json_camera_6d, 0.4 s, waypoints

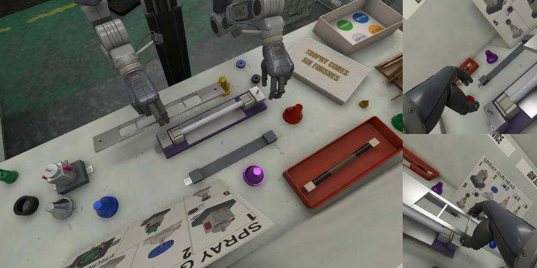R -124 -61 610, 21 62 75, 42 64 -65, 56, tips 15 11 124, 24 82 126, 6 82 125, -11 43 56, -22 42 51. L 222 -147 663, 11 60 79, -24 -76 61, 50, tips 15 -14 124, 23 -79 125, 7 -79 125, -10 -40 66, -21 -39 60. Base. Camera 697, -5 -40 -92
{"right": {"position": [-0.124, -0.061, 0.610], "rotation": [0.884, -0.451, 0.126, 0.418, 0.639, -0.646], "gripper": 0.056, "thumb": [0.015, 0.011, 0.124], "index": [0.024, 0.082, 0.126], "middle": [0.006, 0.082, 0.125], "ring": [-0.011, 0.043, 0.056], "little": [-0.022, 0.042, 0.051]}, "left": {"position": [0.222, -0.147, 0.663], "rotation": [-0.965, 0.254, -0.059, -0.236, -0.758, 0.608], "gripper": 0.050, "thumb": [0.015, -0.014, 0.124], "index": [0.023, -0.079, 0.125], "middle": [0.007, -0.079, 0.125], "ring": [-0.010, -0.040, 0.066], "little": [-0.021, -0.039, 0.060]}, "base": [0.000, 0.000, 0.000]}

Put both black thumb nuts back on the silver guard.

{"right": {"position": [-0.037, -0.079, 0.636], "rotation": [0.882, -0.456, 0.116, 0.447, 0.734, -0.511], "gripper": 0.041, "thumb": [0.017, 0.027, 0.122], "index": [0.024, 0.076, 0.125], "middle": [0.006, 0.075, 0.124], "ring": [-0.011, 0.043, 0.056], "little": [-0.022, 0.042, 0.051]}, "left": {"position": [0.279, -0.170, 0.669], "rotation": [-0.952, 0.297, -0.073, -0.277, -0.736, 0.618], "gripper": 0.050, "thumb": [0.015, -0.014, 0.124], "index": [0.023, -0.079, 0.125], "middle": [0.007, -0.080, 0.126], "ring": [-0.010, -0.040, 0.066], "little": [-0.021, -0.039, 0.060]}, "base": [0.000, 0.000, 0.000]}
